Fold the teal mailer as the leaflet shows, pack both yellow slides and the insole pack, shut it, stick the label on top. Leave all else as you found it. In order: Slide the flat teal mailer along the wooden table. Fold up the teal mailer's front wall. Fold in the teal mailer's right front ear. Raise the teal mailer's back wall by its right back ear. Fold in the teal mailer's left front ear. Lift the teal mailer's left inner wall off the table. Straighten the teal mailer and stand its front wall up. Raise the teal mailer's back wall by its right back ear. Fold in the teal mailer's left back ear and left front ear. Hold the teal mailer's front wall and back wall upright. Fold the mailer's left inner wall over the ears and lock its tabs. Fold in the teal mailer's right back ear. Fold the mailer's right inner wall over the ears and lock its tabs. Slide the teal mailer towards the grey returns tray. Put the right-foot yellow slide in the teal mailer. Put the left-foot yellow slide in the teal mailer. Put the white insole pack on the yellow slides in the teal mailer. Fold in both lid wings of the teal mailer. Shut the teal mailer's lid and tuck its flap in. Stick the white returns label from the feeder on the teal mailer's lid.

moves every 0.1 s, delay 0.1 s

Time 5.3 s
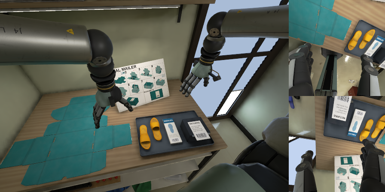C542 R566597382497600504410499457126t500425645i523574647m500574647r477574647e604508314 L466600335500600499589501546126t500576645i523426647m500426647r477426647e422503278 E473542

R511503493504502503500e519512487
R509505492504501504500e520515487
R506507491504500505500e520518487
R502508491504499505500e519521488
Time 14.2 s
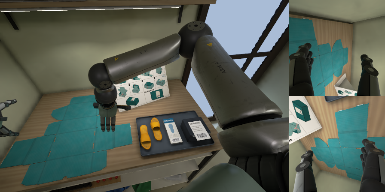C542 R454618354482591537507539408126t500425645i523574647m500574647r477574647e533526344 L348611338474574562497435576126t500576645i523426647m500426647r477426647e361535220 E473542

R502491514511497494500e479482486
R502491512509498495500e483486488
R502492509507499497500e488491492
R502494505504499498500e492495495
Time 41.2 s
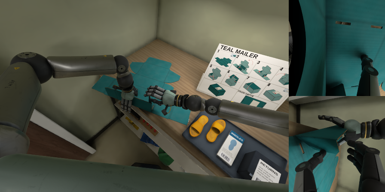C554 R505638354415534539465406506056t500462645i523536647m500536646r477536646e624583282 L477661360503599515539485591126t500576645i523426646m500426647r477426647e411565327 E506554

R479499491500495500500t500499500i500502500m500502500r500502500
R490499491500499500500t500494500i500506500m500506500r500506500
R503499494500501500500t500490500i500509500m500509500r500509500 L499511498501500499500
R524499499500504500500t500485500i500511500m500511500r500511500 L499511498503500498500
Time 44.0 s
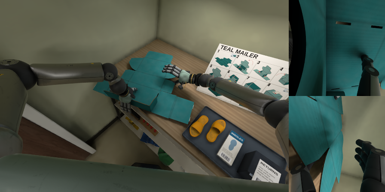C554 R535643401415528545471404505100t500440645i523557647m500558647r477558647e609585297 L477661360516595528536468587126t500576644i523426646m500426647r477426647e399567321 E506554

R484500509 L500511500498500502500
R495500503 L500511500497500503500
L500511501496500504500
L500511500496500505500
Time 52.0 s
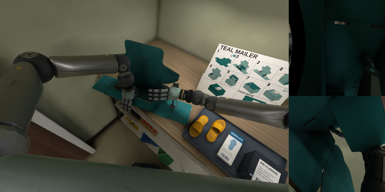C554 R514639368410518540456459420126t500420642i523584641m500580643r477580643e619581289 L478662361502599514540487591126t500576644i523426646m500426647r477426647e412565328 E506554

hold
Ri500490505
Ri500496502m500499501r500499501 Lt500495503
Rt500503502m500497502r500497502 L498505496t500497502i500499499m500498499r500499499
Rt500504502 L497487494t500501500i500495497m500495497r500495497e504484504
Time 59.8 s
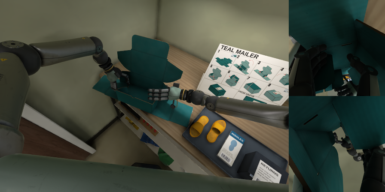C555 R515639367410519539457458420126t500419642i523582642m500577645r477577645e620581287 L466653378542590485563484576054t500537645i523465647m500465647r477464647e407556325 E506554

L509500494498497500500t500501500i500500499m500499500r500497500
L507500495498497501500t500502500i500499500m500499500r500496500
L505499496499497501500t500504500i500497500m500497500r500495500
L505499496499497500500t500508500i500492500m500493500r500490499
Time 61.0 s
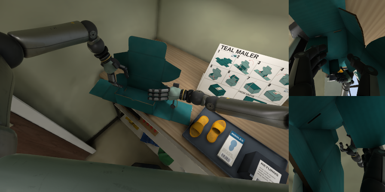C555 R515639367410518539457458420126t500419642i523582642m500577645r477577645e619581288 L465633377542590486558485580054t500537645i523465647m500465647r477465647e400546323 E506554

L482486496501482502500t500488500i500512500m500512500r500511500
L483493494501478503500t500488500i500512500m500512500r500512500
L483495494501477503500t500489500i500505500m500505500r500512500
L483495494501476503500t500495500i500506500m500506500r500506500
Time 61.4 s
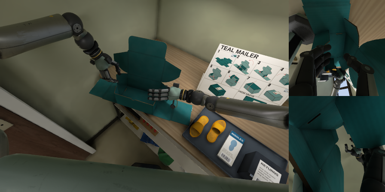C555 R515639367410519539457458420126t500419642i523582642m500577645r477577645e620581288 L457625376541591497538485591030t500526645i523478647m500478647r477475647e389544315 E506554

L483495493501477502500t500495500r500505500
L483495493501477502500t500497499i500504499m500504499r500502499
L482496494501477503500t500499500i500501500m500501500r500501500e487497486
L483496494501477503500t500499500r500501500
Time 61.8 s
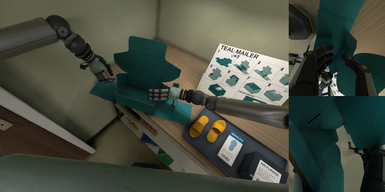C555 R515639367410519539457458420126t500419642i523582642m500577645r477577645e620581288 L449624374536592513505485599018t500519645i523484647m500484647r477483647e379546306 E506554

L484497494501477503500
L485499494501477503500t500499500
L486500495501477502500
L485503495501478501500
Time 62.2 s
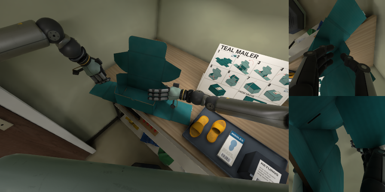C555 R515639367410519539457458420126t500419642i523582642m500577645r477577645e620581288 L442623372525594525472482594017t500518645i523483647m500484647r477484647e374545301 E506554

L485506494502479500500
L482511494506481495500
L479517494510484489500
L477524493511485486500
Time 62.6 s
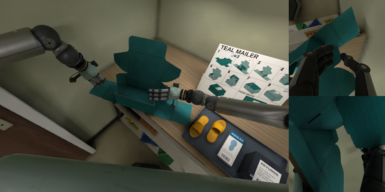C555 R515639367410519539457458420126t500419642i523582642m500577645r477577645e619581288 L435626371518592536444480580017t500518645i523483647m500484647r477484647e369548295 E506554

L479528494512486486500
L482530495513487486500
L482531495513486486500
L482531495513486486500
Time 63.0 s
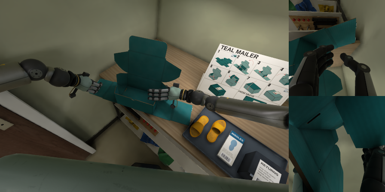C555 R515639367410519539457458420126t500419642i523582642m500577645r477577645e620581288 L427637369525580555424481562017t500518645i523483647m500484647r477484647e360554277 E506554

L482532495513486485500
L482532495513486485500
L482532495513487486500
L485535496512488488500e509523517
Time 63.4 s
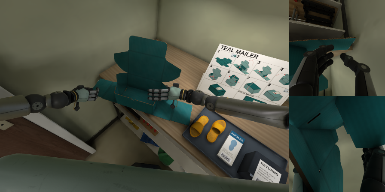C555 R515639368410519539457458420126t500419642i523582642m500577645r477577645e620581288 L419650368526563573409490541017t500518645i523483647m500484647r477484647e358559269 E506554

L489537499511489490500e514530524
L496538505508493493500
L502542509m500501500
L509530519
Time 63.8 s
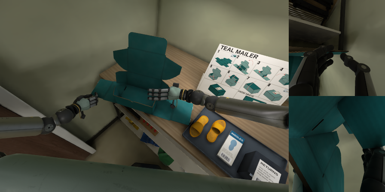C554 R515638368410519539457458420126t500419642i523584641m500577645r477577645e620581289 L414665368523547585403500525017t500518645i523483647m500483647r477484647e363571278 E506554

L513514526
Rm500503498r500502498 L512505523
L508502512i500501500m500492503
Lm500488505
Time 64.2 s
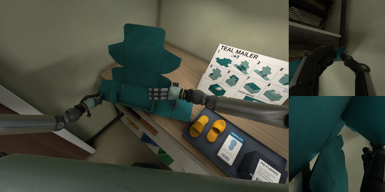C554 R514638368410519539457456421126t500419642i523588638m500577645r477577645e620581289 L417674376522547585403501525008t500518645i523483647m500493643r477484647e369578285 E506554

Rm500498501r500499501 L505499507m500486506
Rt500503502i500489506m500498501r500499501 L505499506m500484506
Rt500505503m500497501r500498501 L502499499m500482507
Rm500496502r500496502 L498500488i500501499m500480507
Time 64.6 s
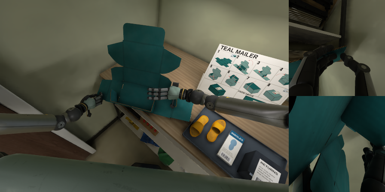C554 R514638368410519539456456421126t500420642i523588638m500578644r477578644e620581289 L417673376522547585403500525007t500518645i523483647m500493643r477484647e369578285 E506554

Rt500502501m500498501r500497501 L496501478i500502499m500479507
Rt500499500i500492505r500499501 L495499473m500479506
Rt500498499i500495503 L496489468i500505498
Rt500499499i500495502 L499477463t500501500m500482503r500499500
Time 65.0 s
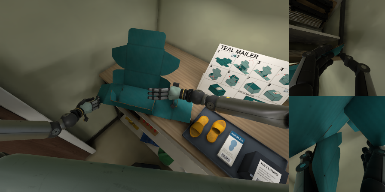C555 R515639368410519539457456421126t500422644i523582642m500575645r477576645e620581288 L413673366522547585403500525016t500518645i523479648m500485647r477484647e365576279 E506554

Ri500496502r500499501 L504470463499502502500t500504500i500503498m500480502r500496500
L510468468498505505500t500508500i500497498m500476501r500492500
Rr500499500 L515468477496509509500t500510500i500491499m500472500r500490500
Ri500499501 L520470485494513513500t500512500i500486499m500467499r500488500
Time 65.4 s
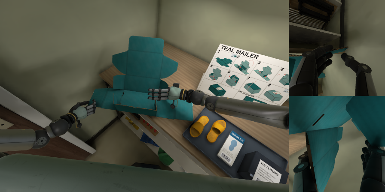C555 R515639368410519539457457421126t500421642i523579644m500575645r477575646e620581288 L414661352522550584404495528024t500522645i523480646m500480646r477479647e359567269 E506554

Rt500501501 L524470489492515515500t500512500i500483499m500463498r500488500
L525471490491515515500t500513500i500480499m500461497r500488500
Rr500501500 L525471491491515515500t500513500i500479499m500460497r500488500
L526472491491516516500t500514500i500478498m500462495r500488500
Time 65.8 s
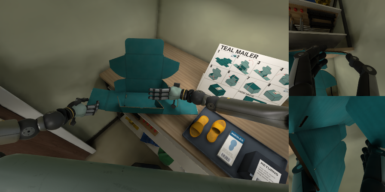C555 R516639368411519541455458421126t500415640i523580644m500575645r477575646e620581288 L422650347525564573415479547062t500535645i523465645m500455644r477466647e355556259 E506554

L525471492491515516500t500515500i500476498m500484498r500488500
Rt500503501i500500499m500504498r500504498 L522472491491514516500t500517499i500479497m500507503r500488499
Rt500501501i500501499 L523472490491515516500t500519498i500481497m500513505r500488499
Rm500504498 L516480493494511512500t500520498i500483498m500510505r500488500
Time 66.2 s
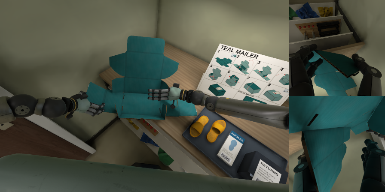C555 R515639368410519540456458420126t500419642i523578644m500577645r477577645e620581288 L432638343523578559433468568101t500553645i523439643m500434643r477452647e355553259 E506554

L507491497497505506500t500520497i500495502m500500502r500488500
Rt500501500r500501499 L501498499t500518497i500501504m500494501r500488500
Lt500514497i500503504m500491500r500489500
L500499498500500500500t500510498i500498503m500490500r500488500
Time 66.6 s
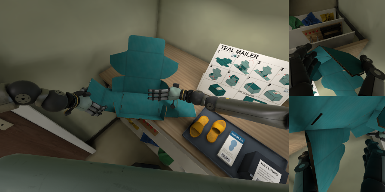C555 R515639368410519540456458420126t500418642i523579644m500579643r477579644e620581288 L434635342521582554441466573120t500574642i523430645m500437647r477437647e356554265 E506554

Lt500505500i500496501m500491500r500494500
R501500499 L503497498499501502500t500498503r500494500
L508492498498504505500t500494504
L514487497496508509500t500491505
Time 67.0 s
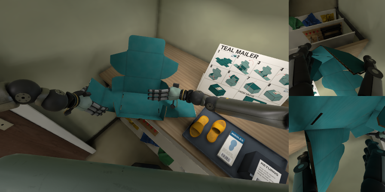C555 R515639368410518539457458420126t500419642i523579644m500580643r477580643e620581288 L435634341520582553442466574126t500581642i523426646m500426646r477427647e356554266 E506554

R501499499 L521483496495512513500t500491504
L526481496495515515500t500492503
L528483497497517514500t500494503
L529486498498519512500t500497502e527493548
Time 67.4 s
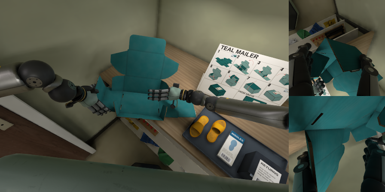C555 R515639368410518539456458420126t500418641i523579644m500580643r477580643e619581288 L443627340514588544464463586126t500572646i523426646m500426646r477426647e362554283 E506554

L531489498498521511500e529484545
Re499500501 L533490500498521511500e533477543
L533492501499521510500t500501500e535474539
L534492501499521510500t500502499e539472536
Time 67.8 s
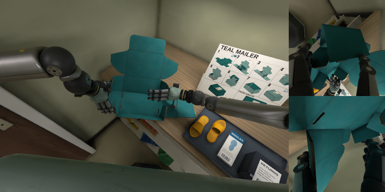C555 R515639367410518539456458420126t500418641i523579644m500580643r477580643e620581288 L456623340513592538497462593126t500570648i523426646m500426646r477425647e375548302 E506554

L534492501498521511500t500504498r500501500e541466533
L527493500499516508500t500505498e535472523
L513496499500508504500t500504498e519487511
Lr500501500e506497503
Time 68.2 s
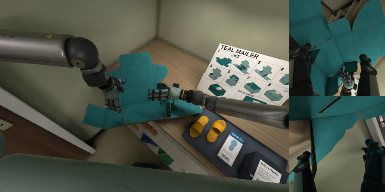C555 R515639367410518539457458420126t500418641i523579644m500580643r477580643e619581287 L468621340510594533526465590126t500574646i523426646m500426646r477425646e390535315 E506554

hold
hold
hold
L501487493500498500500t500499500i500502500m500501500r500503500e503482498
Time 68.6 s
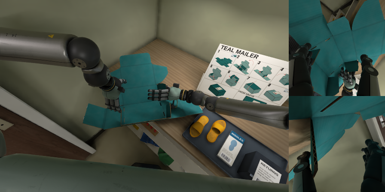C555 R515639367410518540456458420126t500418641i523579644m500580643r477580643e620581288 L468621340510594533527465590126t500575645i523426646m500426646r477426646e392534316 E506554

L504476485500495501500t500495500i500506500m500505500r500506500e513462499
L517482473500491502500t500492500i500509500m500508500r500509500e540452509
L530496463499487502500t500490500i500510500m500510500r500510500e572448515
L537502459499484503500t500490500i500511500m500510500r500510500e592452514
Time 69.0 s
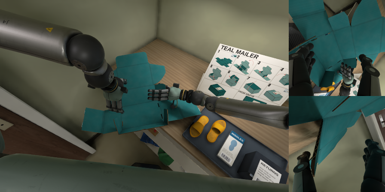C555 R515639367410518540456459420126t500418641i523579644m500580643r477580643e620581288 L473615332505594534518466592119t500569645i523434647m500432647r477433646e400521317 E506554

L537503459499483503500t500492500i500511500m500511500r500511500e596461504
L537503458499483503500t500493499i500511500m500511500r500511500e594473496
L535503459500484503500t500494499i500511500m500511500r500512500e589478486
L530505464500485503500t500494499i500512500m500511500r500512500e572489484
